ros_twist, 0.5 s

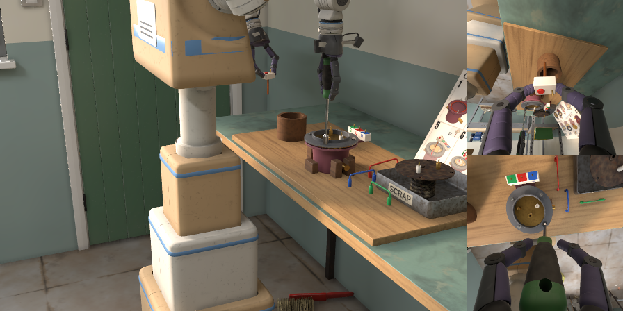R 302 -164 250, 0 1 -100, -18 -98 -1, 40, tips 0 -28 146, 0 28 146. L 331 271 218, 13 -47 -88, 97 26 0, 31, tips 0 24 146, 0 -23 146. Base. Camera -442 -1405 591, 34 88 -34, 93 -37 -1

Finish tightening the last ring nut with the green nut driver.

right_twist: {linear: {x: 0.001, y: 0.000, z: -0.001}, angular: {x: 0.00, y: -0.01, z: 1.79}}
right_gripper: {position: 0.028}
right_thumb: {thumb_x: 0.000, thumb_y: 0.015, thumb_z: 0.000}
right_index: {index_x: 0.000, index_y: -0.013, index_z: 0.000}
left_twist: {linear: {x: 0.000, y: 0.000, z: 0.000}, angular: {x: 0.00, y: 0.00, z: 0.00}}
left_gripper: {position: 0.016}
left_thumb: {thumb_x: 0.000, thumb_y: 0.000, thumb_z: 0.000}
left_index: {index_x: 0.000, index_y: 0.000, index_z: 0.000}
cmd_vel: {linear: {x: 0.000, y: 0.000}, angular: {z: 0.000}}
